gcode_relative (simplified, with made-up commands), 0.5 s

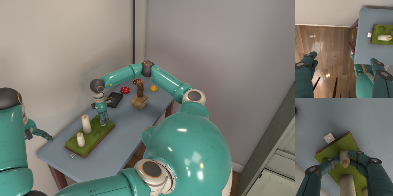R 488 -73 68, -2 -2 -100, -88 48 1, 20, tips 0 -19 145, 12 19 147, -12 19 146. L 432 349 279, 1 0 -100, 0 -100 0, 126, tips 0 75 145, 12 -74 147, -12 -74 147. Base. Camera -100 548 865, 36 -71 -61, -88 -48 5

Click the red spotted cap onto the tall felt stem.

T1 G91 G1 X3.6 Y-13.1 Z39.9 A0.0 B0.0 C0.0 S74.1
T1 M100 (thumb) 0.0 -30.7 0.2
T1 M100 (index) 0.0 29.4 0.1
T1 M100 (middle) 0.0 30.1 0.1
